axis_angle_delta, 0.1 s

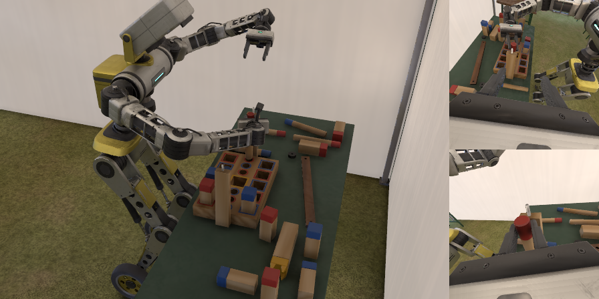R 457 59 247, -33 91 -25, 94 34 -1, 27. L 400 314 391, 0 -87 -50, -100 0 0, 71. Base. Camera 830 -1422 1162, -25 78 -57, 95 31 0

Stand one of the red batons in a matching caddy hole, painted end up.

right position: 0.0 -0.1 -1.1; rotation: 0.85 -0.47 -0.25 0.1; gripper: 1.6
base: 0.0 0.0 0.0
